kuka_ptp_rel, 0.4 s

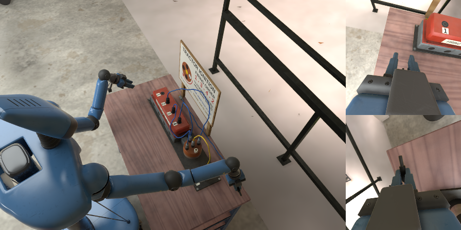R joints 25 64 36 -15 -87 88, 700 -568 850, 10 -32 -94, -90 37 -22, 14. L joints 27 33 106 29 -100 -27, 646 383 944, 69 -19 -70, -26 -96 0, 30. Torso joints 506. Base. Camera 41 -757 2319, 39 45 -81, 77 -64 1

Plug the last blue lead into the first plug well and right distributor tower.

R: PTP_REL {A1 -0.01, A2 0.18, A3 1.70, A4 0.02, A5 -1.81, A6 -0.47}
R: GRIP(0.0)
